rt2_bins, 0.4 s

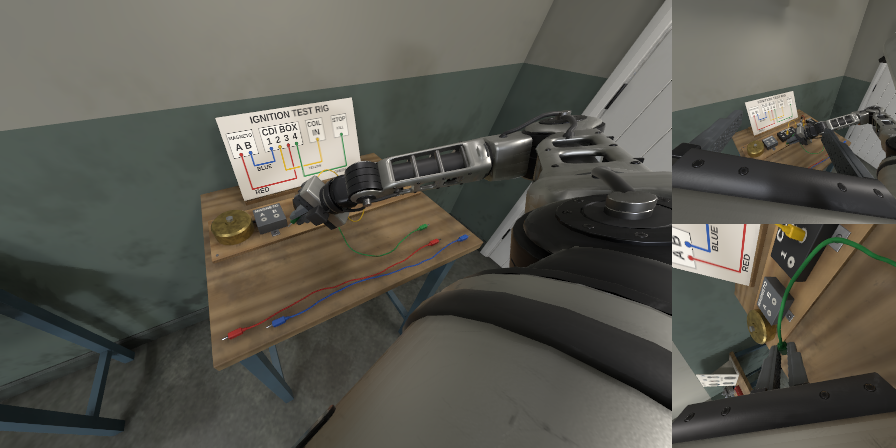R 461 -237 129, 66 32 -68, -53 -44 -72, 11. L 279 92 546, 60 -78 -18, -80 -58 -17, 110. Base. Head -40 45. Camera 102 -52 500, 54 -46 -71, -65 -76 0

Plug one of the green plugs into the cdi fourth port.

0 146 60 133 40 112 155 255 128 128 128 128 128 128 0 128 128 128 128 128
